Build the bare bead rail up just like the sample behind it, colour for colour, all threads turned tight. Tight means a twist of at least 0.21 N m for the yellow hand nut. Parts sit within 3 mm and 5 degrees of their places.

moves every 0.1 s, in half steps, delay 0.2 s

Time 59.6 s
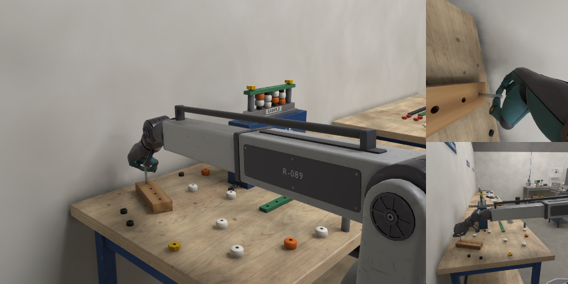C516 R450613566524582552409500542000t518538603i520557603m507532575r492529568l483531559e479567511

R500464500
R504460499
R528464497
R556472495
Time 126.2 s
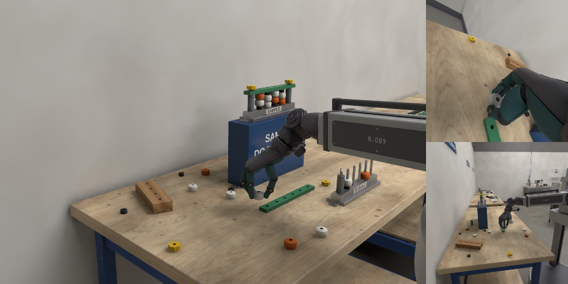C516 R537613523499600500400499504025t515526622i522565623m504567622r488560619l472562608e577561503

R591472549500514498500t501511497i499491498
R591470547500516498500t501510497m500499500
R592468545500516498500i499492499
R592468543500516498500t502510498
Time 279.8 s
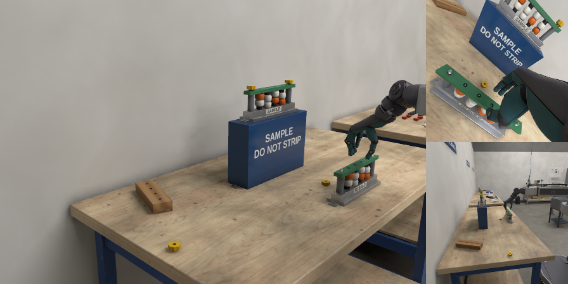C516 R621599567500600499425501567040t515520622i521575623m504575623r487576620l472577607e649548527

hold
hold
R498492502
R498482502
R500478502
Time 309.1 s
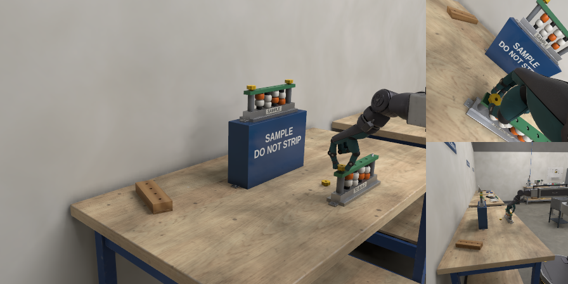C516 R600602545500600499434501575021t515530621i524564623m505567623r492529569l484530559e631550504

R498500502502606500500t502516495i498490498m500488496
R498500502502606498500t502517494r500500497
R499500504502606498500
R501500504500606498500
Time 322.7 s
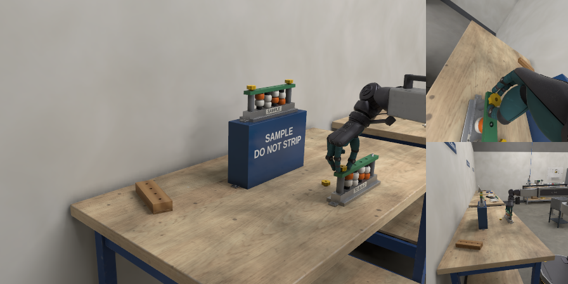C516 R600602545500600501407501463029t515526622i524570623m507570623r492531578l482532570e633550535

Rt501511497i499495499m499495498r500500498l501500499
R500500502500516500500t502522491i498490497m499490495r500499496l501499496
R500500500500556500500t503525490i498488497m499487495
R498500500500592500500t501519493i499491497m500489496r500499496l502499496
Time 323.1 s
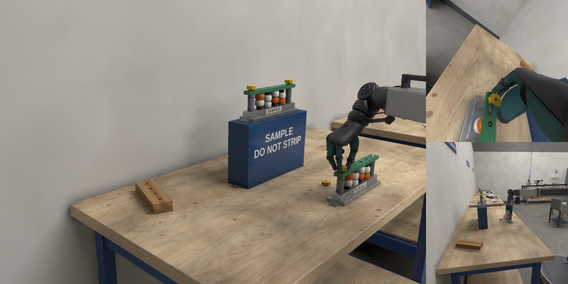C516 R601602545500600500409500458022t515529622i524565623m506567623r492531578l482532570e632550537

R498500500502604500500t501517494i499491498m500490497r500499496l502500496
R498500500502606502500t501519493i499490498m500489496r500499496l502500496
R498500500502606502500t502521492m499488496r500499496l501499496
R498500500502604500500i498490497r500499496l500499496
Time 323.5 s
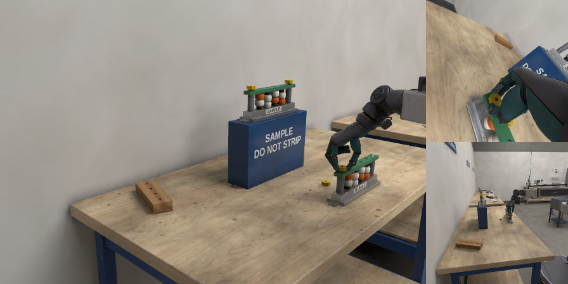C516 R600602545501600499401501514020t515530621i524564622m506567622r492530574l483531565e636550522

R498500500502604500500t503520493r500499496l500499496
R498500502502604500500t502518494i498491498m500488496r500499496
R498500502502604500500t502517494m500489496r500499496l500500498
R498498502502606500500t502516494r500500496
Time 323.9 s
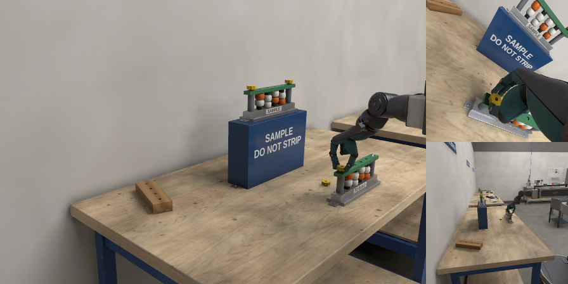C516 R600602545500600499449501586020t515531621i524564623m506567623r492529569l484530559e630550503

R498500502502606498500t502515495i499491498l500501499
R499500504502606498500t501514495i499492498m500490496r500500497
R499498504500606498500t501513496m500490497r500500497
R501500504500604498500i499493498m500491497
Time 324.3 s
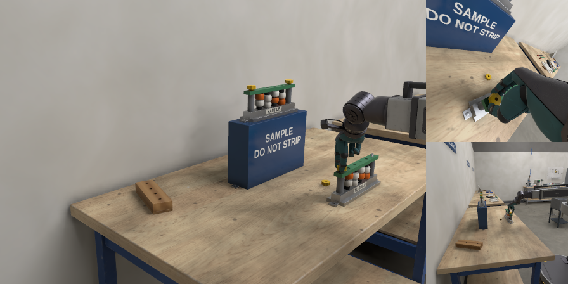C516 R600602545499600499516501599021t515531621i524565623m506567623r492528566l483530557e613550497

R500500502500606498500t501513496i499494498
R500498502500606498500t501508497i499496499m499495498
R500498502498606498500t500501500i500499500m500499500r500500501
R500498502498590498500t500499500i500501500m500501500
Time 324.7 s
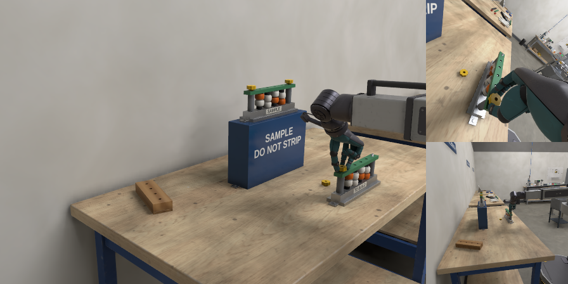C516 R600602546499600501587500548021t515530622i524565623m507567623r492528564l483531556e595551507

R500498502498548498500
Rt500499500i500501500m500501500r500500499
Rr500500499
Rt500496499i500504500m500504499
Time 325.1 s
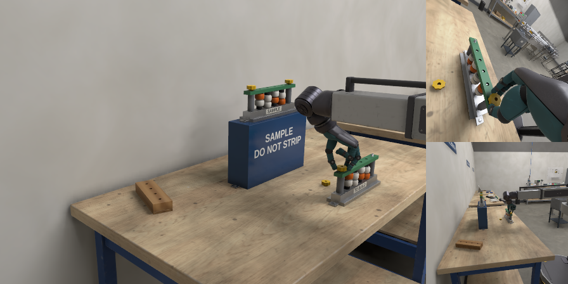C516 R600602546500600501600500499025t515528622i524566623m507569623r492528566l483531557e587551522

Rt500493500i499509500m500506500r500500503l499501504
Ri499508500r499502506l499500508
Ri499504500m499502500r499502507l500499508
R500500502500480500500r499501505l500500506
R500502500500438500500r500501503l500502504
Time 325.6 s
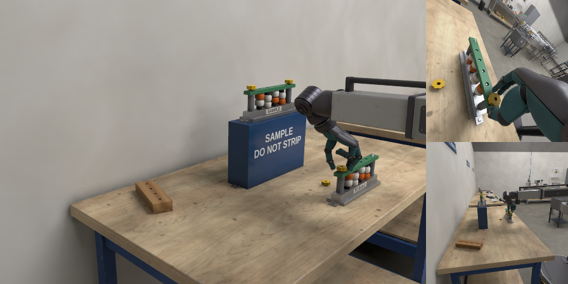C516 R600602546500600500600500499037t515523622i524574623m507575623r492528568l482531560e587551522

R500500498500408500500m500499500r500501503l500502504
R500498500500398500500r500501503l500501502
R500500500500394500500r500501503l500500502
R502500498500394500500l500500502
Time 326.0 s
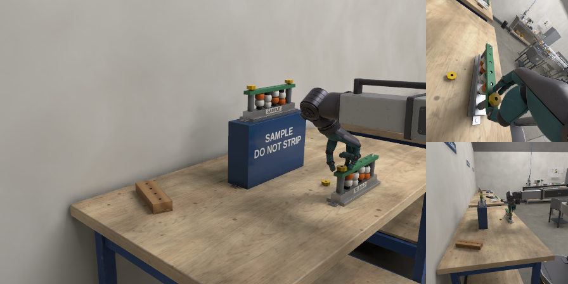C516 R600602546500600500592500538038t515521622i523574623m506575623r492530574l482532566e591551512

R502500498502396500500r500500502l500500503
R500500500502394500500
R502500500500394502500
R502500500500394502500
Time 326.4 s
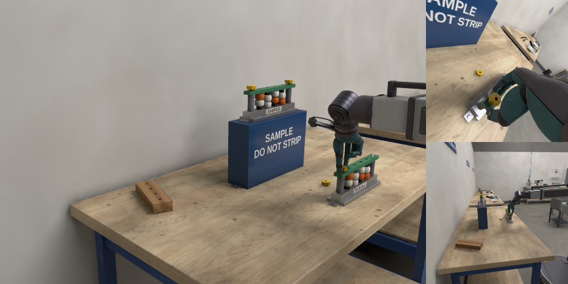C516 R600602545501600499546501589038t515521622i523574623m506574623r492531577l482532569e607551498

R504498501500396502500
R505498503500396502500
R503500504500394502500
R503500504498396502500
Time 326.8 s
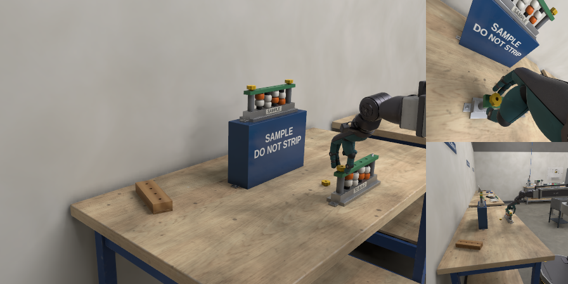C516 R600602545502600499459501591038t515521622i523574623m506574623r492531579l482532570e625550499

R503500504498394502500
R501500504498394502500
R501500504498394500500t500503500i500498500m500497500
R501498504498394500500t500507500i500494500m500495500
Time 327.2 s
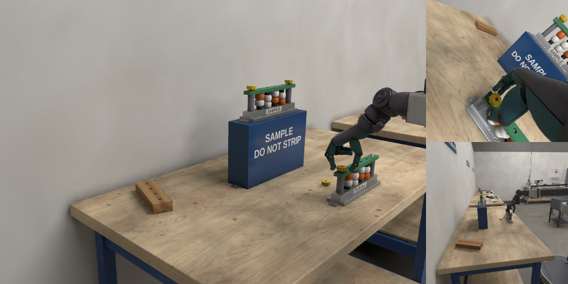C516 R600602545502600500410501544038t515521622i523574623m506574623r492531579l482532570e635550515

R503498504496414501500t500505500i500491500m500495500
R501500504496456501500t500505500i500495500m500495500
R500500502t500504500i500495500m500495500
Rt500500499i500499500m500499500
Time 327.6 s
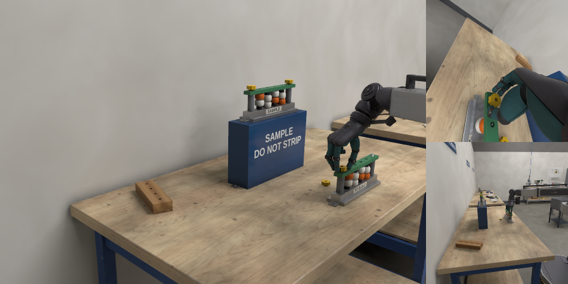C516 R600602545500600501407501462029t515526622i523569623m506570623r492531579l482532570e633550535

Rt501511497i500494499m500495498r500500498l501500499
R500500502500520500500t503522491i499489497m500489495r500499496l501499496
R500500500500562500500t504530487i498484495m499485493l502499496
R498500500500594500500t503526489i498487496m499487494r500499496l502499496
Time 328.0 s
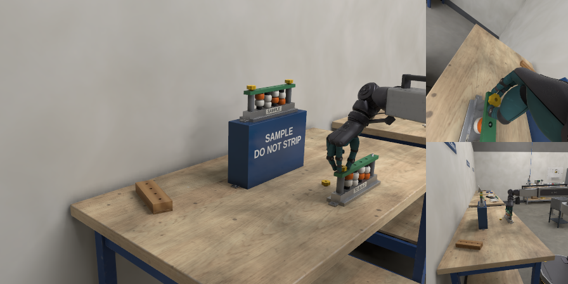C516 R600602545500600500410500457025t515527622i524566623m506567623r492531578l482532570e632551537

R498498500500602500500t503521492i498489497m499488495r500499496l502500496
R498498502502604502500t504520493i498491498m500489496r500499496l501499496
R498498502502606502500t506520493r500499496l501499496
R498498502502606500500t506523491i498489497m500487495r500499496l500499496
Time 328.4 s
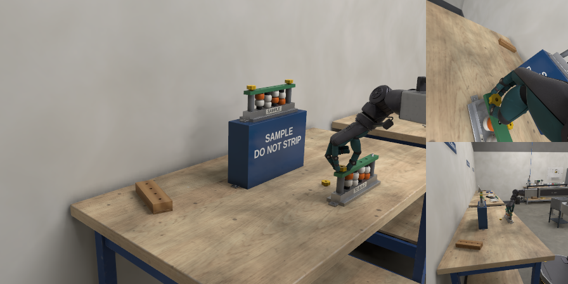C516 R600602545501600499401501516020t512530621i524563622m506567622r492530574l483531565e636551521

R498498502502604500500t506525490i498486496m499485494r500499496
R498498502502604500500t506528488i497485495m499483493r500499496l500500498
R498498502502606500500r500499496l500501498
R498498502502606500500t508527488r500500496
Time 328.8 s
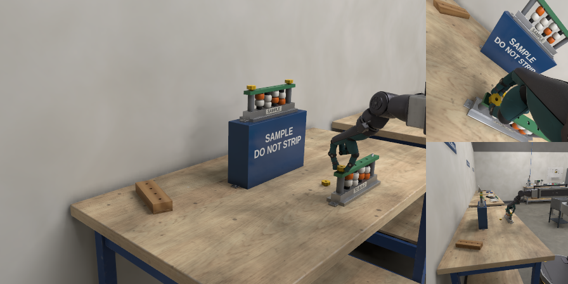C516 R600602545501600499435501576021t513530621i524564623m507567623r492529570l484530560e629550502

R501498504500606500500i498486496m498482493l500501499
R503498504500606500500
R505498503500608498500t513527488i498488497m498481492r500500497l501500500
R507498503500608498500
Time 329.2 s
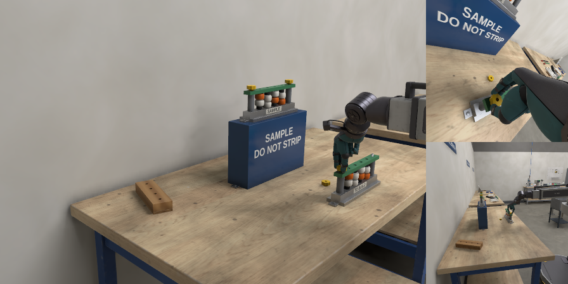C516 R599602545499600500518500598019t510531621i524562622m508568623r492528566l483531557e613551497

R506498501498608498500
R508498498498608498500t516526488i497492497m497479491
R507498496498608500500t518525489i498493498m497482493r499501498
R507498495496590501500t521524490i498495498m496482493
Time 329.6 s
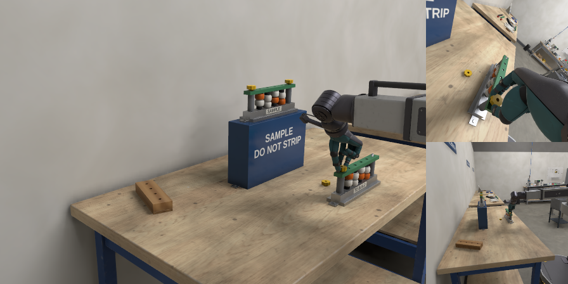C516 R599602546499600501577500564018t508531620i524559622m508569623r492528565l483531557e594551508

R507498493496548499500t508523491i498494498m498482494
R504496487496516499500t498519492i498494498m498481493
Rt494512495i499496499m499483494r500500498
R501496485t495512495
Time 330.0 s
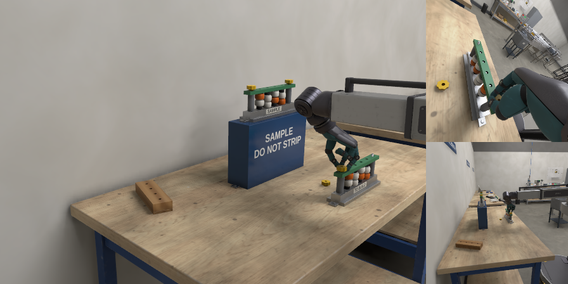C516 R600603548500600502600500501003t524542617i523553620m506568623r492529564l483531557e587551523

Rt496509496i499498500m499485495r500500499l500500501
Rt494499500i500507502m500493497r500500503l501499504
Rt492485503i502517503m500502499r499502510l500501508
Rt492480503i502520502m500506499r499501509l499502512
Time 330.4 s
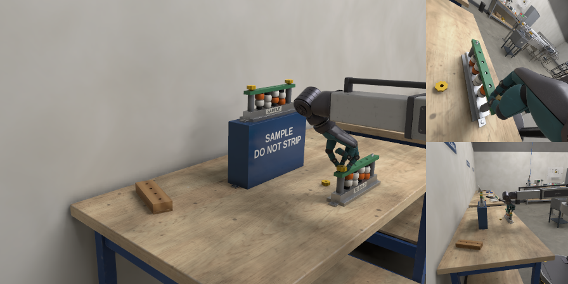C516 R600602548501600502600499500004t523542618i523553620m506567623r492529564l483531556e587551523

Rt491479503i502521501m499506499l499502510
Rt496488502i501520501m499504500r500501503
Rt499496501i499507499m499502500r500501503l500501504
Ri499501500
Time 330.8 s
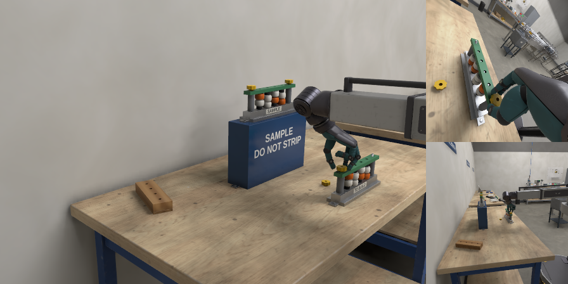C516 R599602547501600501600499500026t517527621i524565623m507572623r491530574l482531565e587551522

Rt501502500i499498500m500499500
Ri500498500
hold
Ri500499500
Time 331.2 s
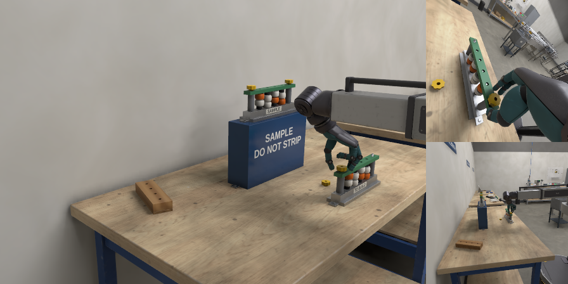C516 R600602546501600500600499499040t515521622i524575623m506575623r491531578l482532570e587551522

hold
R500494502
R500482502
R500472502500494500500t500497500i500503500m500503500
R499470506500484500500
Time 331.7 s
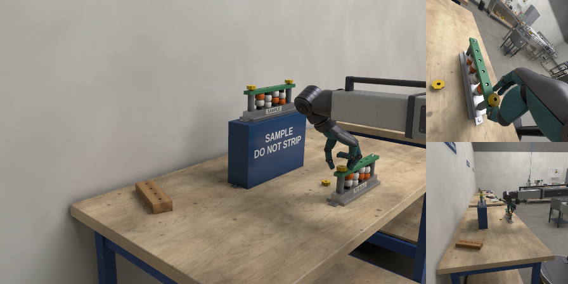C516 R600601546501600500600499499038t515521622i524574623m506574623r491531578l482532570e587550523

R500470510500472500500
R499472515500466500500
R497478517500464500500
R498482521500462500500
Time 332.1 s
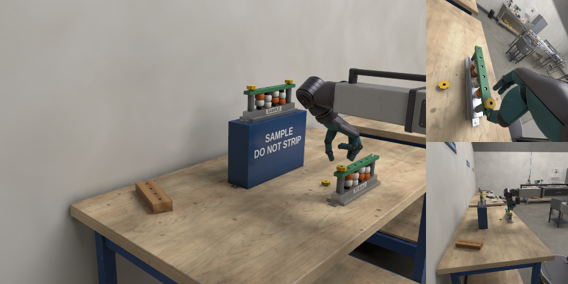C516 R600594547500600500599500515044t515519622i524577623m506577623r491531578l482532570e588545520

R498486521500462500500
R498492521500464500500
R498498523500464500500
R496506523500462500500
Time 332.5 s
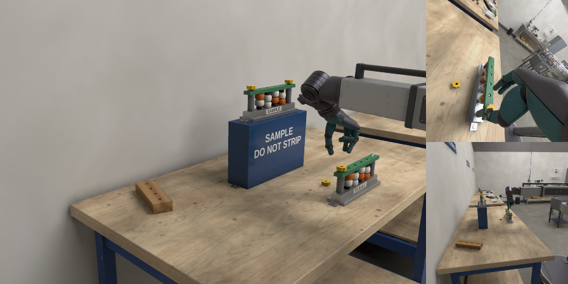C516 R599591551500600500592500539044t515518622i524577623m506577623r491531578l482532570e590541517

R496512523502462500500
R497518525502462500500
R497522525500464502500
R497526525500464502500
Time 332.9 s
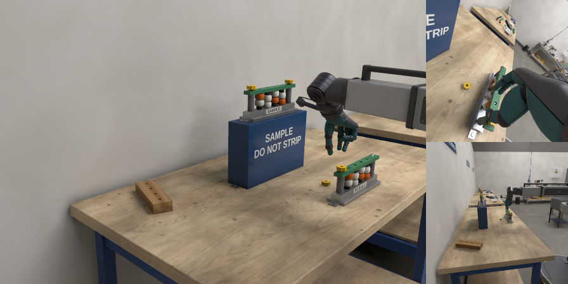C516 R598592557501600500575499566044t515518622i524577623m506577623r491531578l482532570e594542515

R499528525500462500500
R496528523500462500500
R497526525500464502500
R497526525500464502500
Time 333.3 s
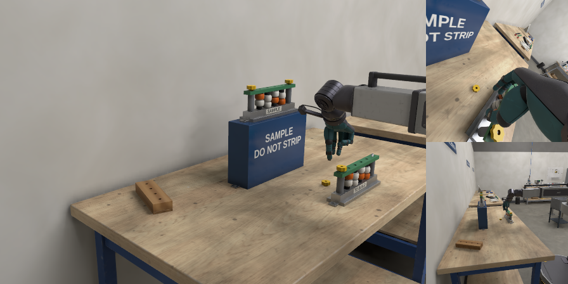C516 R597598562501600500553500585044t515518622i524577623m506577623r491531578l482532570e599547516

R496524523500462500500
R496520523500462500500
R498518523502464502500
R498518523500464502500
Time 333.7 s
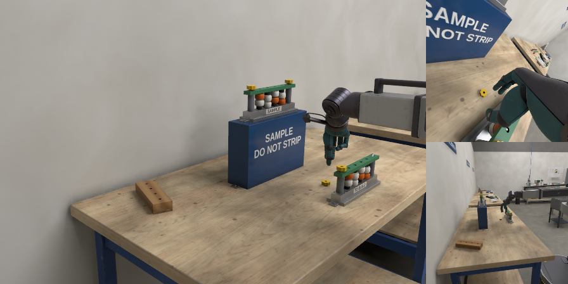C516 R596603567501600499527500596044t515518622i524577623m506577623r491531578l482532570e605551518

R500518520500462500500
R500516520500462500500
R502516520500464500500
R504516520500464502500
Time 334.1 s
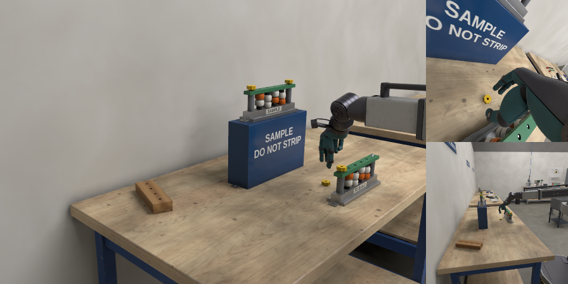C516 R596607571501600500498500600044t515518622i524577623m506577623r491531578l482532570e611554521

R506516519500464502500
R506516519500462500500
R507518517500462500500
R509520517500462500500
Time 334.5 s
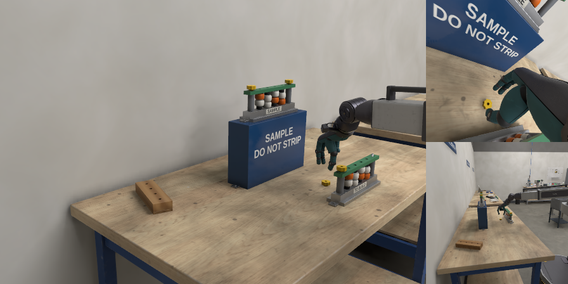C516 R596610575500600500474500597044t515518622i524577623m506577623r491531578l482532570e618557527

R511522514500464500500
R509524513500466500500
R506524509500472500500
R503520506500482500500
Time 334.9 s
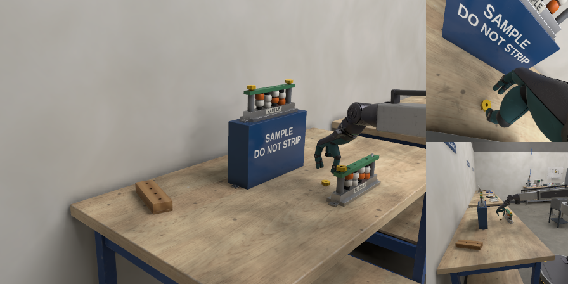C516 R598614579500600500448500585044t515518622i524577623m506577623r491531578l482532570e625561533

R503512504500490500500
hold
hold
R500512500
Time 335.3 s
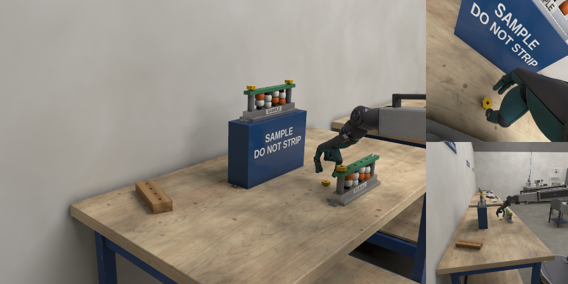C516 R599619580500600501435500576044t515518622i524577623m506577623r491531578l482532570e628565537

R498524500498500500500
R498530500
R500532500t500503500i500498500m500498500
R500528500t500506500i500495500m500495500
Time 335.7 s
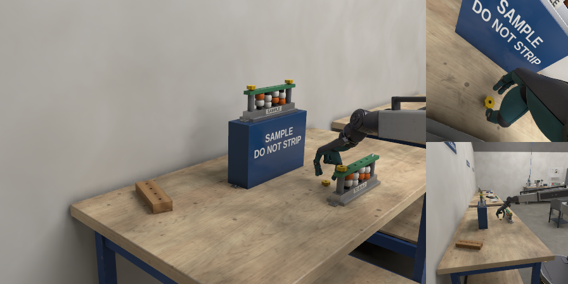C516 R599622580500600500435500576044t515518622i524577623m506577623r491531578l482532570e628567538

R500520500t500509500i500491500m500492500
R500512500t500510500i500490500m500490500
Rt500503499i500499500m500498500
Rt501510497i499495499m500495498r500500497l501500498
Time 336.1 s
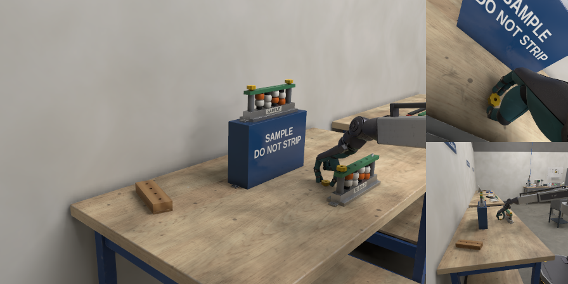C516 R599627580500600500435500576031t515525622i524571623m506571623r491531578l482532570e628572538

Rt502518494i499492498m500491497r500499496l501499496
Rt502522492i499488497m500488496r500499496l502499496
Rt501519493i499490498r500499496l502499496
Rt500512496i499494499m500492497r500499496l502500496
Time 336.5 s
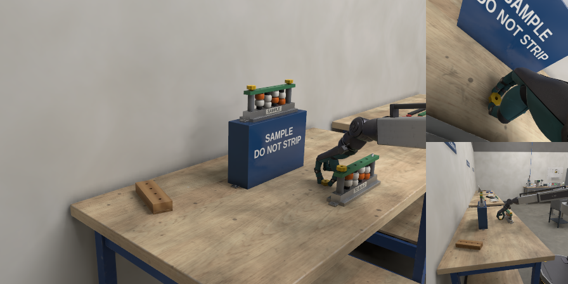C516 R599628579500600500435500576022t516531621i524567623m506568622r492531575l482532567e628572538

Rr500499496l501499496
Rr500499496l501499496
Rr500499496l500499496
R500498502
